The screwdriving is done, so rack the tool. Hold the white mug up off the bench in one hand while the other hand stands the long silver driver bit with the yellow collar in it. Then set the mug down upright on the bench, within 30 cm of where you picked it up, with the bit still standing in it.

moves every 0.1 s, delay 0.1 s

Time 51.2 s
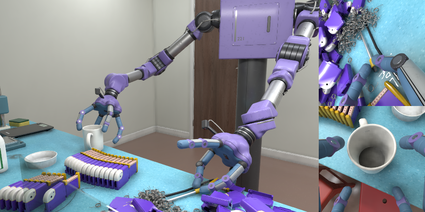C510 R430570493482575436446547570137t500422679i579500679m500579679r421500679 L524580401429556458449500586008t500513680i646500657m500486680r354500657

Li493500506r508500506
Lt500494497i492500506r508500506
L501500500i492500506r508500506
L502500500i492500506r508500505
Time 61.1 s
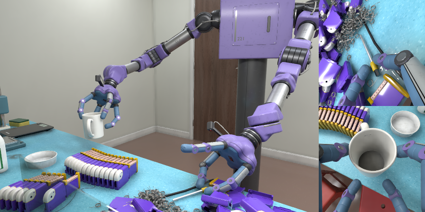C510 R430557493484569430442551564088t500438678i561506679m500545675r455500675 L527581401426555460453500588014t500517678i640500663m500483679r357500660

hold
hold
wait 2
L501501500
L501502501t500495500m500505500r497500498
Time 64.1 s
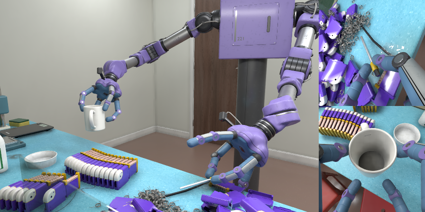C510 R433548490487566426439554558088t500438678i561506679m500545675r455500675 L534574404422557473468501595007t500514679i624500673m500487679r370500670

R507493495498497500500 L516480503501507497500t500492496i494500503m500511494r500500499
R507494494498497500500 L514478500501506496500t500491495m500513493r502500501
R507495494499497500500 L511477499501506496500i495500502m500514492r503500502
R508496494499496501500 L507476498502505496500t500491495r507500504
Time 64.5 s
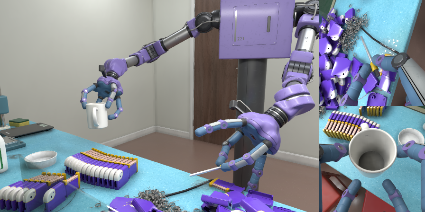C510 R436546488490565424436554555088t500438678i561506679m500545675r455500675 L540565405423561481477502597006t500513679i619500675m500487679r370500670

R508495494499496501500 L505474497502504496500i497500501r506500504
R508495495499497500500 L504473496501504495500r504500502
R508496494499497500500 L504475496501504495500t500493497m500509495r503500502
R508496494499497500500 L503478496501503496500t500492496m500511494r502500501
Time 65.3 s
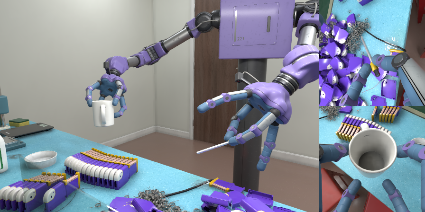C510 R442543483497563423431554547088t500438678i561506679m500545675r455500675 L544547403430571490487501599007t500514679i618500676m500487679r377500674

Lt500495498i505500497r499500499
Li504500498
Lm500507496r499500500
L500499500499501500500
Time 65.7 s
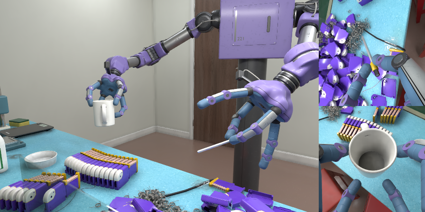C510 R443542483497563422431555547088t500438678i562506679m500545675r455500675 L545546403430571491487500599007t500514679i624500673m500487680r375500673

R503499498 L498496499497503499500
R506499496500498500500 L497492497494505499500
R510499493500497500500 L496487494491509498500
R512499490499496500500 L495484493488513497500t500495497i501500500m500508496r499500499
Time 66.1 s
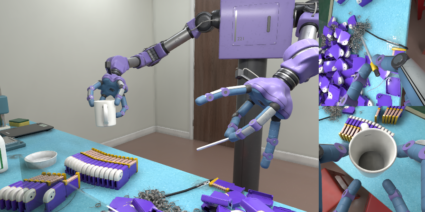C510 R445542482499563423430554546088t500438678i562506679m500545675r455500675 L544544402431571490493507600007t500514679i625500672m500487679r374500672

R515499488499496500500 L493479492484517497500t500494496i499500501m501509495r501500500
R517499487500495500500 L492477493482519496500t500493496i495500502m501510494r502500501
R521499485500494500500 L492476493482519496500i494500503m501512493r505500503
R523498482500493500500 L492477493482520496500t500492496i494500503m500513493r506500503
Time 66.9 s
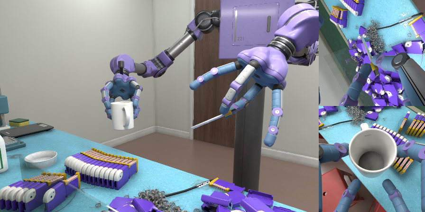C510 R463542468512564424423554533088t500438678i562506679m500545675r455500675 L538526396434575491547550572006t500513679i617500676m500487679r381500676

R528499478500492500500 L494481498483521496500
R528499477500491501500 L494482499483521495500
R527499477500491501500 L494483500483521495500
R527499477501492500500 L494484500484521495500
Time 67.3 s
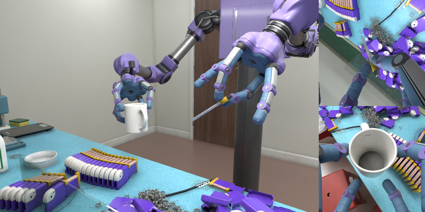C510 R475542459521564426418553523088t500438678i562506679m500545675r455500675 L535518395437577492569561539006t500513679i616500677m500487679r384500677

R527499477501492500500 L495485501484521495500
R527499477500492500500 L495486502484522495500
R527500477500492500500 L495487503485522495500
R527500477500492500500 L495487503485522495500
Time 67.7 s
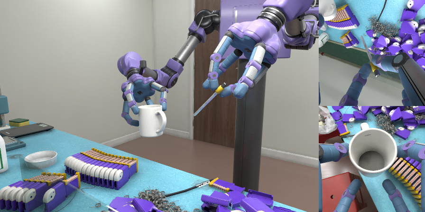C510 R487542449529565430416552514088t500438678i562506679m500545675r455500675 L533512396440580493580560499006t500513679i616500677m500487679r384500677

R526500476500492500500 L496490504485523495500
R526500476500492500500 L496491505485523495500
R526500476500492500500 L496491506486523495500
R526500477500493500500 L496492507487523495500
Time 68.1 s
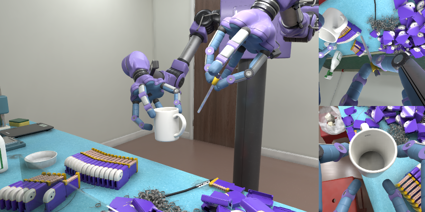C510 R499543439537566435415552503088t500438678i562506679m500545675r455500675 L531508398444583494577549460006t500513679i616500677m500487679r384500677

R526500477501493500500 L496493507487523495500
R525500477501492500500 L497495507487524495500
R523500478500493500500 L497496508487524496500
R521501480500494501500 L497497509488524496500
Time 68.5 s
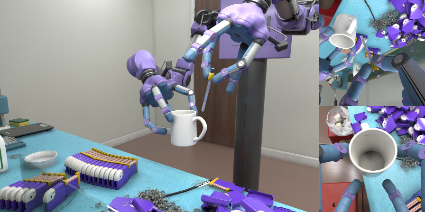C510 R510543429544567440415552494088t500438678i562506679m500545675r455500675 L530505401449586497560532427006t500513679i616500677m500487679r384500677

R520500482500494501500 L497498509490522496500
R517500484500495500500 L498498506491518496500
R514500487500496500500 L500500505494513497500
R512500488500496500500 L500500504496509498500
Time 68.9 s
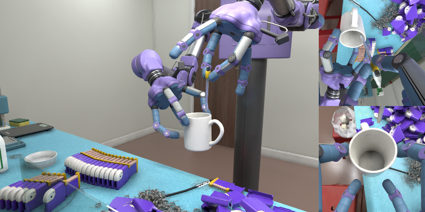C510 R518544422548568444415551488088t500438678i562506679m500545675r455500675 L529505404454589499536517408006t500513679i616500677m500487679r384500677

R509499490500497500500 L500500502498505499500
R507500493500498500500
R504499497 Lt500493497i499500500m499509495r501500500
Lt500496498i502500499m499506497r498500499
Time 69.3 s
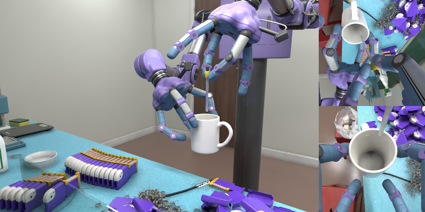C510 R522544418550568447415550484088t500438678i562506679m500545675r455500675 L529505405455589499530514406006t500513679i616500677m500487679r384500677

Li505500498r495500497
Li507500497m500506497r493500496
L500501500i507500497r493500496
L500505501
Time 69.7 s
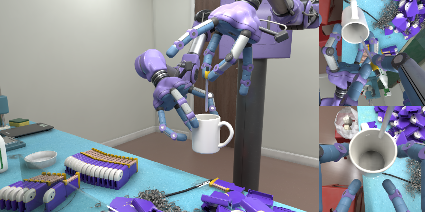C510 R522544418550568447415550484088t500438678i562506679m500545675r455500675 L529505405455589499530514406007t500514679i621500675m500487679r379500674

L500510502
L500516502i502500499r498500499
L500519502
L501521502
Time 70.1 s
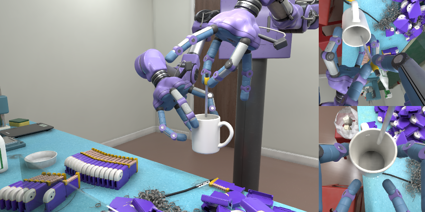C510 R522544418550568447415550484088t500438678i562506679m500545675r455500675 L529510406455589499530515406007t500514679i625500673m500487679r376500672

L500520502
L500520503
Ri486486497 L500520503
L501521502
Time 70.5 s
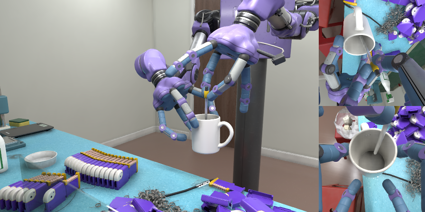C510 R522544418550568447415550484088t500438678i562506679m500545675r455500675 L529519407455589499530515406007t500514679i625500673m500487679r375500672

L500520502
L500517502
L500513502
L501507501
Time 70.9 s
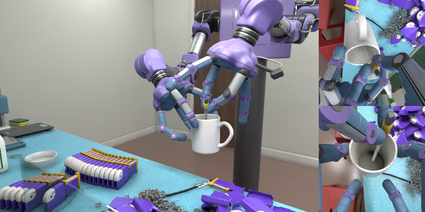C510 R522544418550568447415550484088t500438678i562506679m500545675r455500675 L529527408455589499530515406007t500514679i625500673m500487679r375500672

L500502500
hold
hold
hold
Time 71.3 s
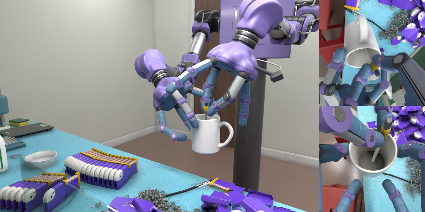C510 R522544418550568447415550484088t500438678i562506679m500545675r455500675 L529528408455589499530515406007t500514679i625500673m500487679r375500672

L500502500
L500504501500501500500
L501504501
L500503501
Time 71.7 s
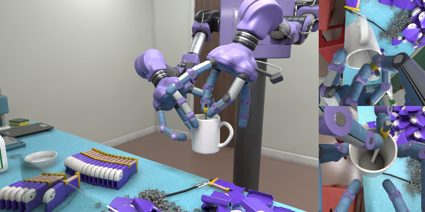C510 R522544418550568447415550484088t500438678i562506679m500545675r455500675 L529529408455589500529515406007t500514679i625500673m500487679r375500672

L500503500
L500503500
L501502500
L500502501
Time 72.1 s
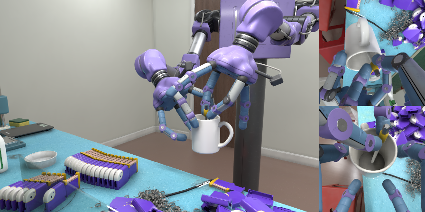C510 R522544418550568447415550484088t500438678i562506679m500545675r455500675 L529530408455589500529515406007t500514679i625500673m500487679r375500672

L500503501
L500503501
L500502500
hold
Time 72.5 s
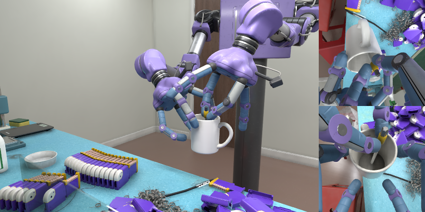C510 R522544418550568447415550484088t500438678i562506679m500545675r455500675 L529531408455589500529515406007t500514679i625500673m500487679r375500672

hold
hold
R500499500499500499500 Lt500498499m500503498
Lt500501500m500501500
Lt500502500m500498500
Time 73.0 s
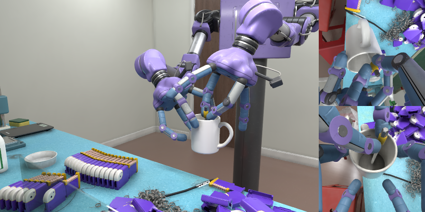C510 R522544418551568446415551484088t500438678i562506679m500545675r455500675 L529531408455589500529515406008t500514679i625500673m500486679r375500672

Lt500504500m500497500
hold
hold
hold
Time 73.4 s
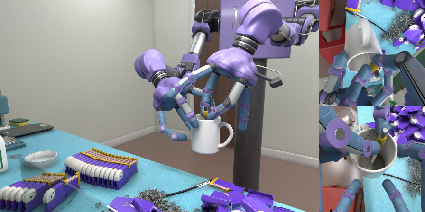C510 R522544418551568446415551484087t500438678i562506679m500545675r455500675 L529531408455589500529515406012t500515678i625500673m500483679r375500672

Lt500504502
L500499500t500509502i508500495m500496500r491500495
L500497501t500510502i514500490r487500492
L500493501t500514502i514500490m500493500r484500489
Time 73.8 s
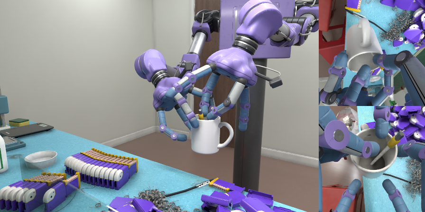C510 R522544418551568446415551484087t500438678i563505679m500545675r455500675 L529531409455589500529515406015t500517678i629500671m500482679r371500670

L500488499t500514502i512500490r488500491
L501481496t500517502i508500493m500492500r492500493
L503474496t500510501i506500495r495500496
L508473497t500504500m500491500r497500497
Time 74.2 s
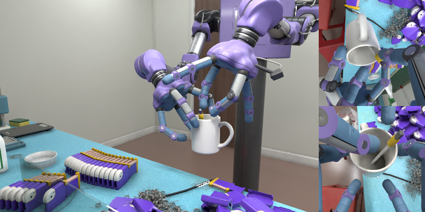C510 R522544418551568446415551484087t500438678i564504679m500545675r455500675 L529525408455589500529514406039t500533680i643500660m500475679r357500660

L515474495t500499500m500494500
L521478494
L523481493500500500500t500498499
L521484494
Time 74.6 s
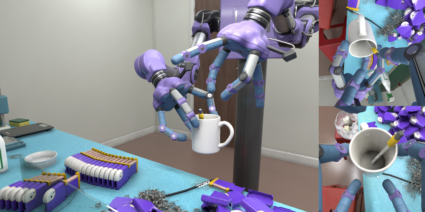C510 R522544418551567446415551484087t500438678i564504679m500545675r455500675 L536514406455589499530514406046t500534679i646500658m500468679r355500658

Ri483488496 L516488496
L511492498
L505497499
hold
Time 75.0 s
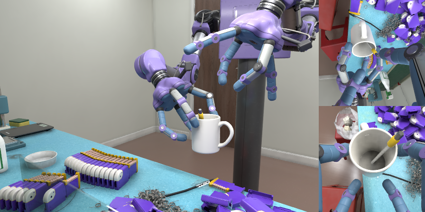C510 R522544418551567446415551484087t500438678i563505679m500545675r455500675 L542510404455589499530514406046t500533679i646500658m500468679r354500657

hold
hold
R496499504500501500500
R490499509500503501500
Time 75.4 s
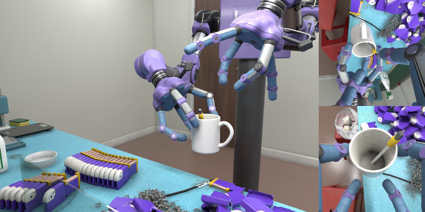C510 R522544418551567446415551484087t500438678i563505679m500545675r455500675 L542510404455589499530514406046t500533679i646500658m500468679r354500657

R484499515500505501500
R481498518500507500500
R476498522500509499500
R471498526499511499500
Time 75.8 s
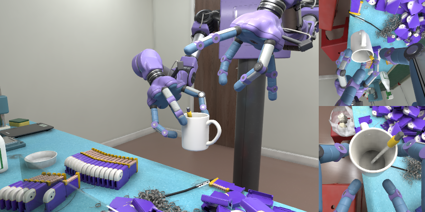C510 R515544424545568443414550492087t500438678i563505679m500545675r455500675 L542510404455589499529514406046t500533679i646500658m500468679r354500657

R467498530499512499500
R464498532500513500500
R463498533500513500500
R463499533499513500500
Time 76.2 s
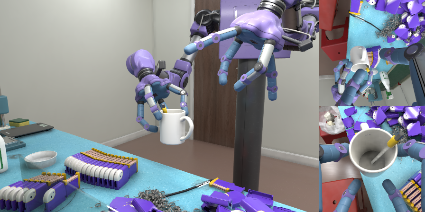C510 R500543437533568435414550508087t500438678i563505679m500545675r455500675 L542510404455589499529514406046t500533679i646500658m500468679r354500657

R463499532499513500500
R463498531499513500500
R463498531500512499500
R463499532500512499500
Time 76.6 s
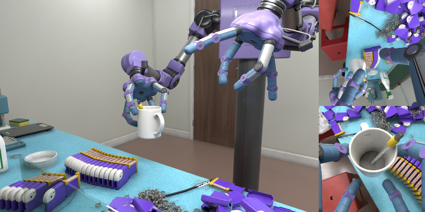C510 R483543450520568430417550525087t500438678i563505679m500545675r455500675 L542510404455589499529514406046t500533679i646500658m500468679r354500657

R463499531499512500500
R462500531499512500500
R461500530500512500500
R461499530500512500500
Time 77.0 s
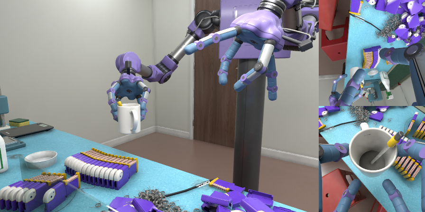C510 R466543463508568427423551539087t500438678i563505679m500545675r455500675 L542510404455589499529514406046t500533679i646500658m500468679r354500657

R462499529499512501500
R461500529499511501500
R461500529500511500500
R461501529500511500500
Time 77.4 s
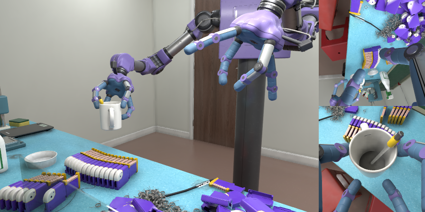C510 R449543476495568427431551552087t500438678i563505679m500545675r455500675 L542510404455589499529514406046t500533679i646500658m500468679r354500657

R461505528500511501500
R463510527499510501500
R470520521499508500500
R478529516500506500500
